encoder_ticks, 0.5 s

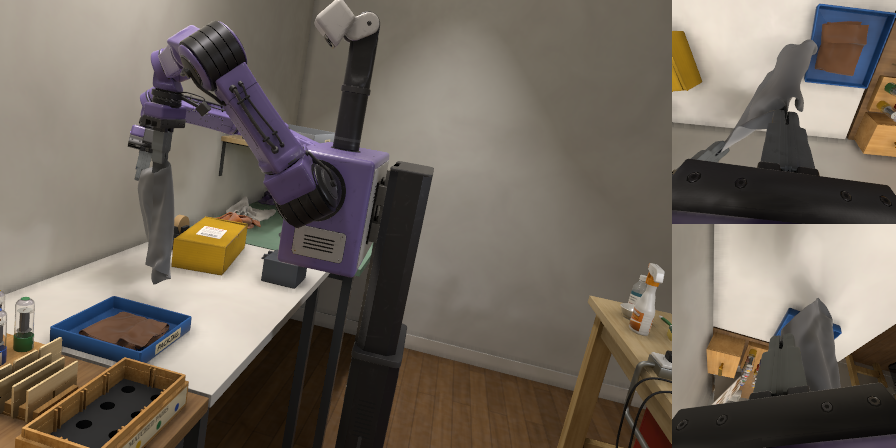R joints 102 26 88 71 -29 -99 -46, 575 -48 292, -8 42 -91, -86 -49 -14, 2. L joints 145 22 57 95 -13 -96 77, 465 67 368, 4 -2 -100, 12 99 -2, 2. Torso joints 765. Base. Camera -146 1205 554, 15 -96 -22, -97 -19 17
3212,2346,3048,2853,1716,916,1527,2,3693,2298,2693,3129,1896,956,2919,2,765,0,0,2048

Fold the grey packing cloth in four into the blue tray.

3262,2283,3011,2821,1710,826,1527,3,3747,2284,2616,3187,1915,1035,3124,3,765,0,0,2048
